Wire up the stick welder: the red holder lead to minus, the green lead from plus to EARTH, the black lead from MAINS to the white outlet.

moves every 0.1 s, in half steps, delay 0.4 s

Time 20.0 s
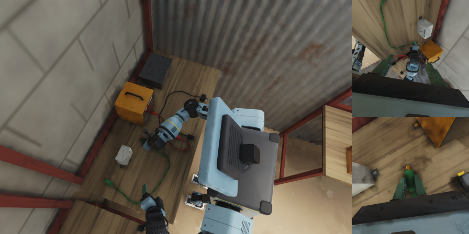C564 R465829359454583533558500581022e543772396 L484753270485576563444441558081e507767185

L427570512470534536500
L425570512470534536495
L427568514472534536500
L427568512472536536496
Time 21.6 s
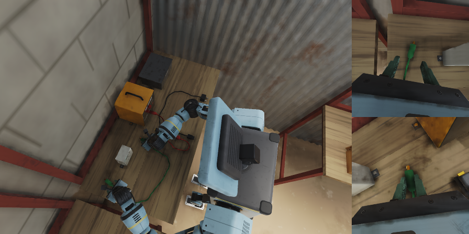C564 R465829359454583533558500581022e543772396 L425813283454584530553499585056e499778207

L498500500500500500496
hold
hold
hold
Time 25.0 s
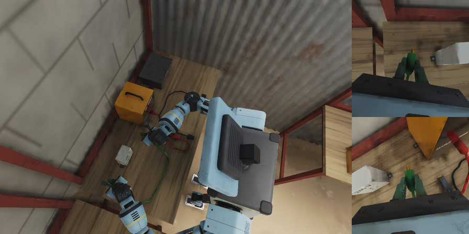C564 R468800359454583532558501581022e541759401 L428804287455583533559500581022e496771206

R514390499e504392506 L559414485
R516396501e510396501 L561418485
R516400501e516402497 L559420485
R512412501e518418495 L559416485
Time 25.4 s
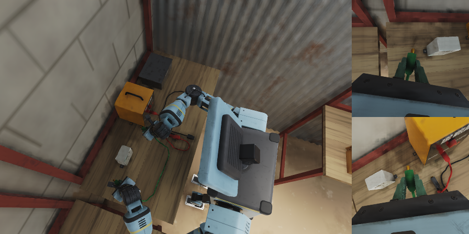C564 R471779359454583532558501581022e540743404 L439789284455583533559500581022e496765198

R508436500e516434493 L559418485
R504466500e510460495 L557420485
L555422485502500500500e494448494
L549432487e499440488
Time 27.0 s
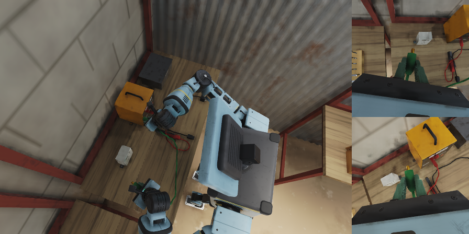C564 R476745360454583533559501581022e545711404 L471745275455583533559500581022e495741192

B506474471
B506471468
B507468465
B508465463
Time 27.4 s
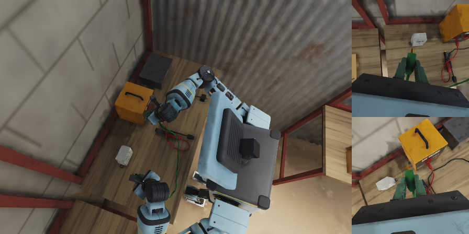C564 R478745369456583534562500579022e550711412 L471745285456583534562500579022e491741203

B508464461
B508463459
B508462458
B508462459
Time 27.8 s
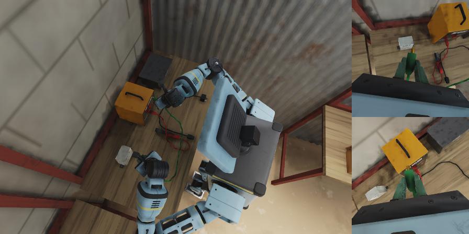C564 R489745394459583539569501572022e564711428 L472745311460583539570500572022e484741226

B508462460
B508463460
B508465461
B508467464
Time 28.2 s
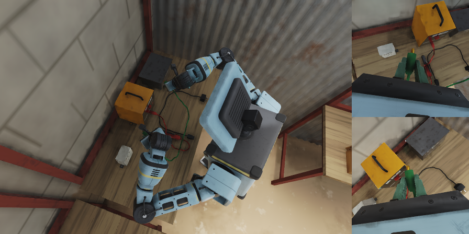C564 R505745423464583543578501563022e583711447 L478745342465583543578500563022e479741256

B507470467
B506473470
B506476473
B505479477
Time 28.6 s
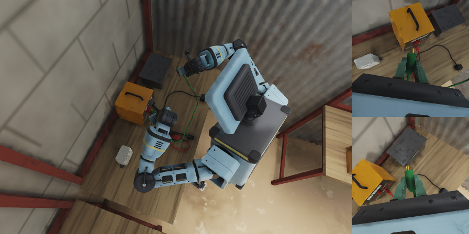C564 R521745446469583547584501554022e604711464 L486745369470583547584500554022e478741287

B504483482
B503487486
B502492491
hold
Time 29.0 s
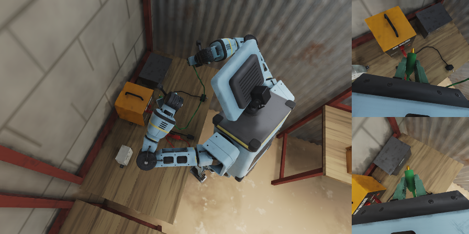C564 R540745467474583550589501545022e622711474 L497745394475583550589500545022e479741310

hold
L498500496
hold
R502500502
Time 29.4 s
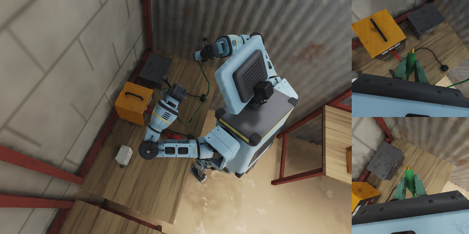C564 R549745476476583551591501541022e630711479 L502745405477583551591500541022e481741321

hold
hold
hold
L496528506500486500500
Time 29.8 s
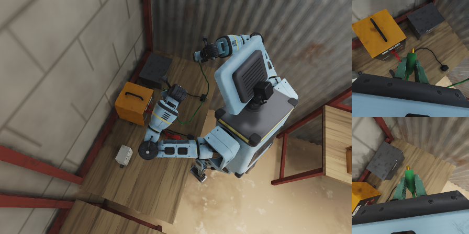C564 R548745475477583551591501541022e630711479 L502745404477583551591500541022e481741321

L495560514500472500500
L493586520500464500500
L491598524500464500500
L491604524500468500500
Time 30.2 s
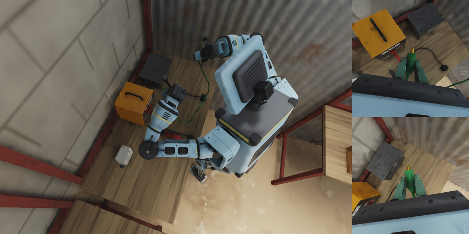C564 R548745475477583551591501541022e630711479 L502745404477583551591500541022e481741321

L493606524500474500500
L495606524500476500500
L495606524500478500500
L495606526500478500500
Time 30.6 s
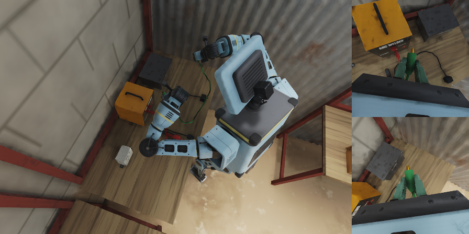C564 R548745475477583551591501541022e630711479 L500762409466583544579500561022e482748325

L493606524500474500500
L493604524500470500500
L493602522500466500500e520534539
L493590518500464500500e512510543
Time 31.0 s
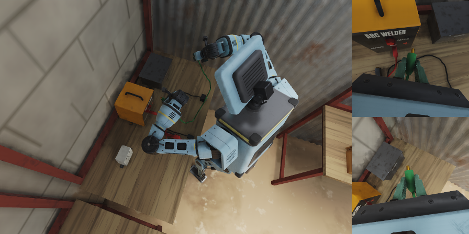C564 R548745475477583551591501541022e630711479 L499785414458583537566500575022e484759330

L489570515500466502500e508496542
L485550511500480500500e501490526
L484534509e498494508
L488522503
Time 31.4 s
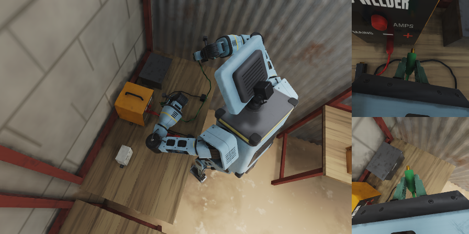C564 R548745475477583551591501541022e630711479 L498808419451583526547500588022e489769337

L492512502
hold
L500502500
hold
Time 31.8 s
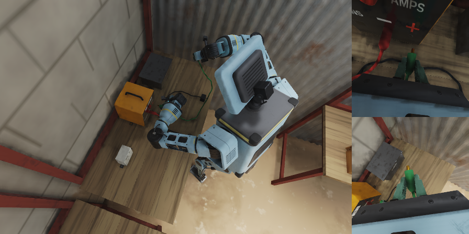C564 R548745475477583551591501541022e630711479 L496819422447583518533501595022e490768343

hold
hold
L486484495
L473472489
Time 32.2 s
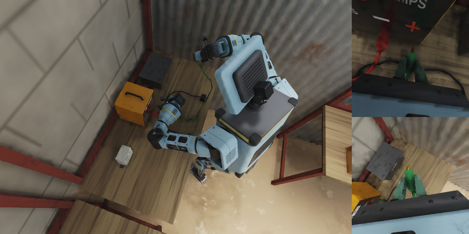C564 R548745475477583551591501541022e630711479 L494822422448583518533500594022e490769343

L474476491502500500500
L482494497
L484502501
L486502503
L488502503
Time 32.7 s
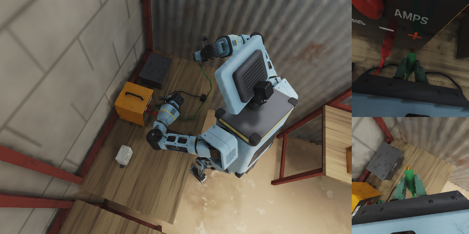C564 R548745475477583551591501541022e630711479 L491818421448583518533500594022e489767341

L488502503
L488500505
L488498505
L490500503
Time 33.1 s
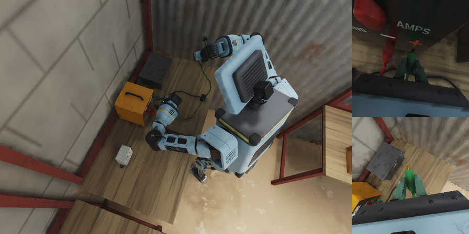C564 R548745475477583551591501541022e630711479 L487819421448583519533500594022e488766339

L492500502
L492500502500500502500
hold
hold
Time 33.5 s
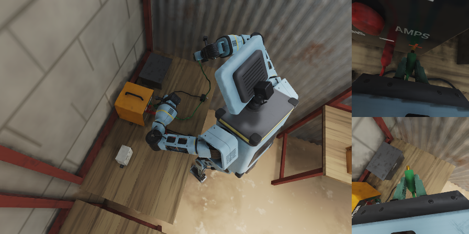C564 R549745475477583551591501541022e630711479 L486819421448584519533500594022e488766339

L492500502
L488500503
L486500503
L484500503
L480500503
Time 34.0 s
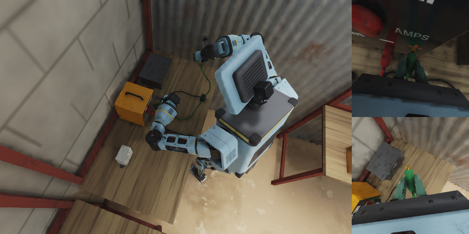C564 R548745475477583551591501541022e630711479 L485819422448583519533500594022e488765339

L478500503
L474500503502498504500
L472500503
hold
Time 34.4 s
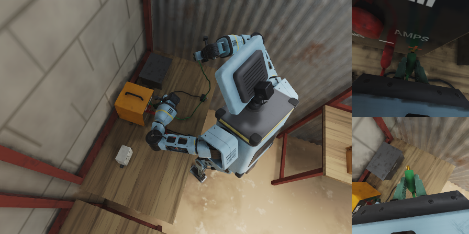C564 R549745475477583551591501541022e630711479 L485819422448584519534500594022e488765339

L478500501500498504500
hold
hold
L494500498500498502500
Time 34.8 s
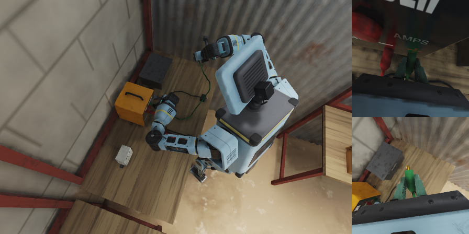C564 R549745475477583551591501541022e630711479 L484819422449584519534499594022e487765339

L506498498
L508498496500500500500
L508498496
hold
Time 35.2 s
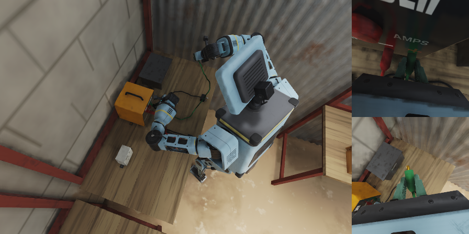C564 R549745475476583551591501541022e630711479 L484819422449584519534500594022e487765339

hold
hold
hold
hold
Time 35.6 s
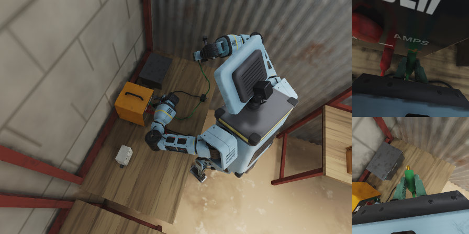C564 R548745475477583551591501541022e630711479 L484819422449583519534499594022e487765338

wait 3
R478524505500494500500 L506498498500500500521
R453552513500488500500 L504498498
R435572517500478500500 L506498498
R427578518500470500500 L506494498500498500500
R429586520500466500500 L516478491500490500500
R433588520502464502500 L525462481500480500504
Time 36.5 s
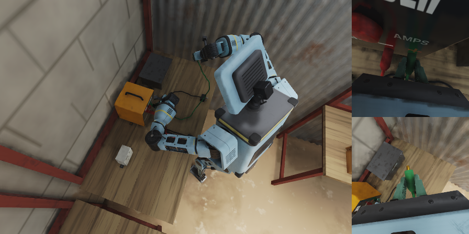C564 R548745476476583551591501541022e629712479 L484819422448583520534499594022e487765338

R443594517502462502500 L531466474500466500500e501488524
R453600515500462500500 L528480470500452498504e500474538
R467604514500462500500 L524488469500444500500e500464544
R477608513500462500500 L524492469500442500500e502460544
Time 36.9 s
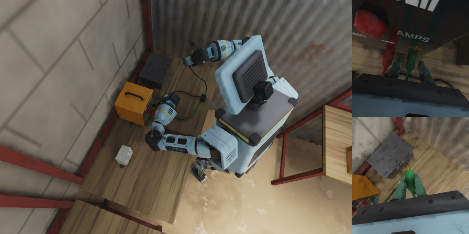C564 R532764480467583544580500559022e623722479 L486817421448583518531499595043e487765339

R489608511500464502500 L526494469498442500500e504460542
R496610508500466500500 L530496466500442498506e504462538
R497606510500472500500 L530498464500442498500e504464530
R493600510500478500500 L530500464500442500500e503462526
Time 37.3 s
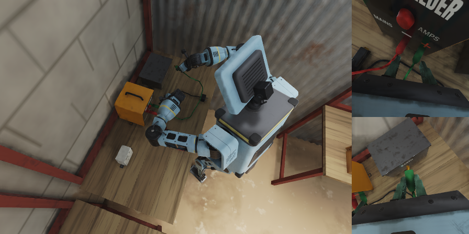C564 R521786483456583534561500579022e621735479 L492811415445583501499499600051e487760345

R488572509500486502500 L528500466500444500500e503460524
R488548507 L530502468500444498506e503460520
R490526505502498500500 L530500470500442498500e503458518
R494512502 L530500470500442500500e503456514
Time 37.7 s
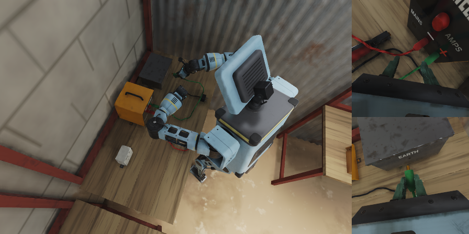C564 R520806485449583523542500591022e623748479 L497810408449584480462499593057e488752353

R498506500 L530502470500444500500e502458508
L531500472500444498505e500458504
R500500500 L533500472500442498500e496476492
L533502472500442500504
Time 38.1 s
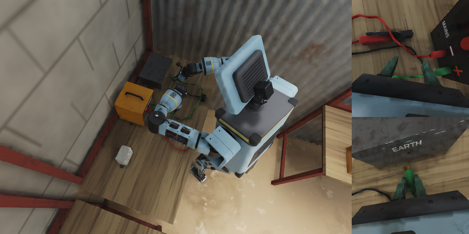C564 R517821487447583519534500594022e620754476 L504810400464583458424500565063e489743358

L531500474500444500500
L531502474500444498500
L533502476502444498500
L533502476500444500506
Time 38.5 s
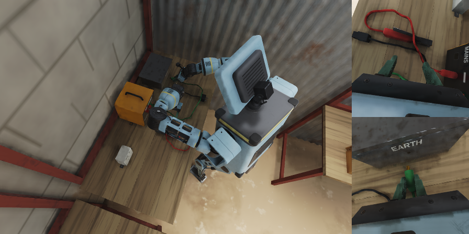C564 R517822487447583519533500594022e620755476 L511811394485583446404500527068e489735358

L531500476500444500500
L531500476500444498500
L535502474500442498500e487500445
R500500500 L539504472500442500506
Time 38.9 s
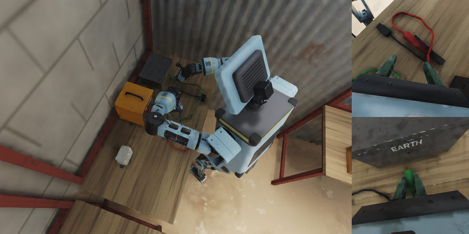C564 R517822487447583519533500594022e620755476 L518811388508583445401500484072e486737351

L537504474500444500500
L537506476500444498504
L535506476502444498500
L535510478502448498500
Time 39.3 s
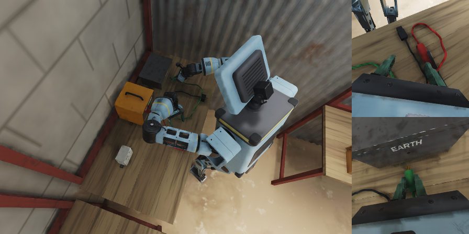C564 R517822487447583519533500594022e620755476 L525811383531583453417500445078e483738340

L531516480500460500500
L527520485500474500500
L516512493
L504506498500498500505
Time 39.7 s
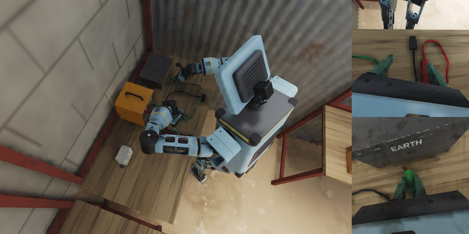C564 R517822487447583519533500594022e620755476 L533812377547583470447500415088e481740325

hold
L500500500500500500497
hold
hold
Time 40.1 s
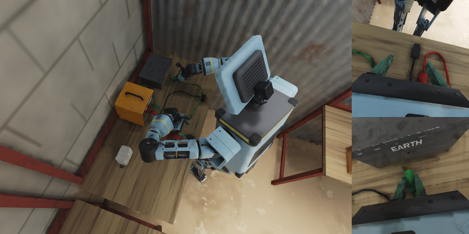C564 R517822487447583519533500594022e620755476 L539815374553583481466500406088e481742318

hold
R489486511
R479474521
R479480519
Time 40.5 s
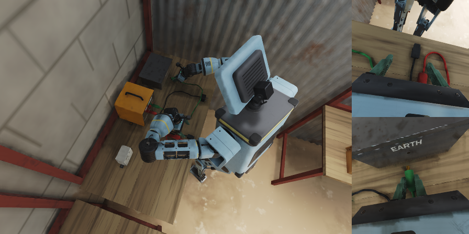C564 R517822487447583519533500594022e620755476 L539815374553583481467500406090e481742318

R483496513
R486502507500498502500
R488502507
R488502507
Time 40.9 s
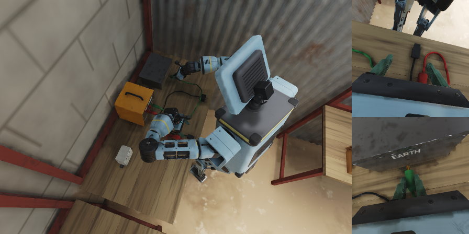C564 R515819489447583519533500594022e618753475 L539815374552583481467500406090e481742318

R488502505
R488502505
R488500503
hold
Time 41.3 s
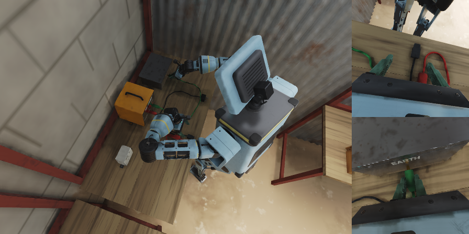C564 R511819491447582518533500595022e615754473 L539815374552583481467500406090e481742318

hold
R496500500500500500500
hold
R496500500
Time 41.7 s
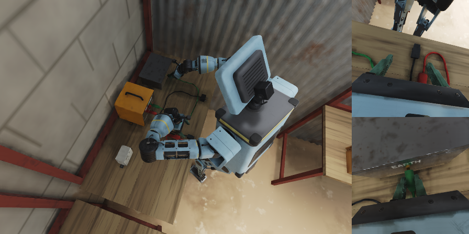C564 R509819492447583518533500594022e613754471 L539815374552583481466500406090e481742318

R492500502
R488500503
R484500503500500502500
R480500505
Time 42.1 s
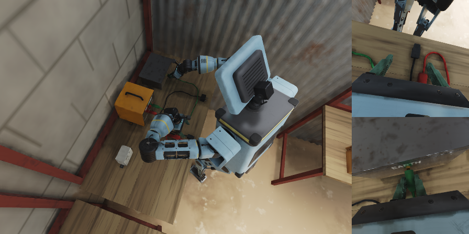C564 R509819492447583518533500594022e612754471 L539815374552583481467500406090e481742318

R478500505
R476500505502500504500
hold
hold
